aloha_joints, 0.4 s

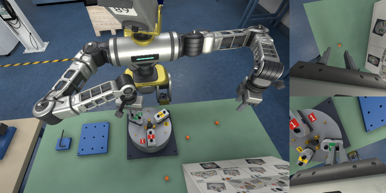R joints 83 32 -81 138 -92 99 118, 263 -84 147, 3 -1 -100, -23 -97 0, 12. L joints 107 98 -97 126 -86 100 -82, 289 400 181, 0 0 -100, 93 -36 0, 42. Torso joints 393. Base. Camera 610 -21 757, -59 0 -81, 9 99 -6
[1.875, 1.702, -1.686, 2.200, -1.493, 1.749, -1.435, 0.38, 1.446, 0.561, -1.417, 2.400, -1.606, 1.722, 2.060, 0.11, 0.393, 0.000, 0.000, 0.000]

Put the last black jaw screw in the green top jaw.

[1.875, 1.702, -1.686, 2.201, -1.493, 1.749, -1.435, 0.38, 1.429, 0.558, -1.402, 2.398, -1.609, 1.738, 2.770, 0.00, 0.393, 0.000, 0.000, 0.000]
